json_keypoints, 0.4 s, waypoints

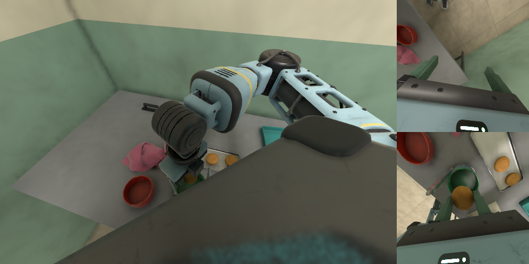R 285 -79 195, -1 0 -100, 35 -94 0, 48. L 331 436 344, 0 0 -100, 0 100 0, 110. Base. Head -29 52. Camera 144 -36 573, 54 -30 -78, -48 -88 0
{"right": {"points": [286.2, -78.6, 315.2, 273.2, -47.1, 195.3, 296.9, -110.3, 195.2]}, "left": {"points": [331.1, 436.1, 464.2, 331.3, 501.2, 344.3, 331.3, 371.2, 344.2]}, "base": [0.0, 0.0, 0.000], "head": [-0.500, 0.901]}

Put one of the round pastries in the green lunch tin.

{"right": {"points": [284.3, -78.3, 233.6, 272.8, -47.4, 113.5, 295.4, -109.8, 113.7]}, "left": {"points": [331.1, 436.1, 464.4, 331.1, 501.1, 344.4, 331.1, 371.1, 344.4]}, "base": [-0.2, 0.0, 0.000], "head": [-0.499, 0.901]}
